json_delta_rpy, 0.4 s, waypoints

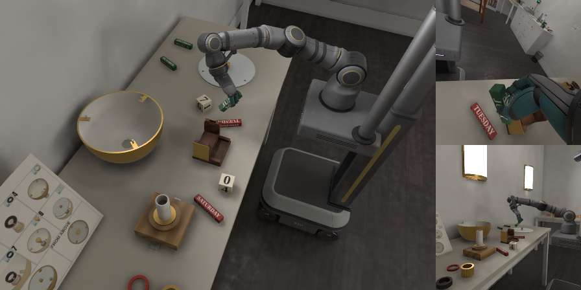R 437 279 943, -6 -26 -96, -69 70 -14, 17, tips 13 25 104, 18 54 105, 3 54 105. Base. Camera 236 1097 1759, 17 -59 -79, -94 -34 5

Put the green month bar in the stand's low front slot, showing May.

{"arm": {"position": {"x": -8.5, "y": 49.5, "z": 4.3}, "rotation": {"roll": 9.5, "pitch": -14.3, "yaw": 21.1}, "grip": 0.03, "thumb": {"thumb_x": 0.8, "thumb_y": 13.5, "thumb_z": -4.0}, "index": {"index_x": -0.4, "index_y": -7.3, "index_z": -2.3}, "middle": {"middle_x": 0.2, "middle_y": -5.7, "middle_z": -2.1}}, "base": {"forward": 0.0, "left": -0.1, "turn_left": 0.0}}
